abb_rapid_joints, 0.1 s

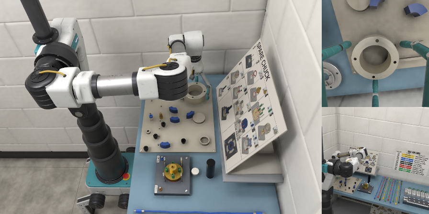R joints 95 5 -110 99 90 -70 -48, 490 135 34, 0 0 -100, -79 62 -1, 128, tips 0 -70 200, 61 36 199, -61 35 200. Torso joints 411. Base. Camera 476 -830 1073, -10 64 -76, 99 5 -9
MoveAbsJ [94.6,4.6,-110.0,99.4,90.3,-70.4,-47.6], vmax, fine, tool0;
g_MoveTo 128.2;
Set_thumb [0.0,-70.3,199.7];
Set_index [61.3,35.6,199.5];
Set_middle [-61.0,35.1,199.8];
Set_torso [410.9];
Set_base [0.0,0.0,0.0];

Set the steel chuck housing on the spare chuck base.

g_MoveTo 119.4;
Set_thumb [0.0,-66.3,199.7];
Set_index [57.3,32.6,199.5];
Set_middle [-57.0,33.1,199.8];
